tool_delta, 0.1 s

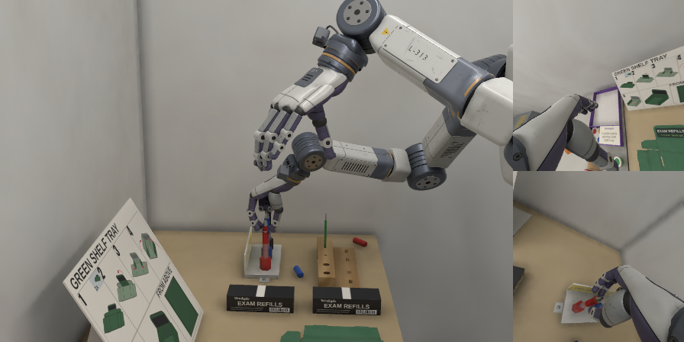R 21 591 1607, 0 100 1, -89 0 46, 23, tips 15 28 125, 24 66 125, 6 65 125, -10 40 66, -21 39 59. L 59 267 1032, 0 100 0, 92 0 40, 96, tips 15 12 123, 21 -106 124, 4 -106 125, -13 -107 122, -28 -104 102. Base. Camera 718, 0 27 96, 100 0 0

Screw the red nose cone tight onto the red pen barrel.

R500500499500500485498t500500500i499498500m500499500r500500500l500500500 L500500500 B500500500
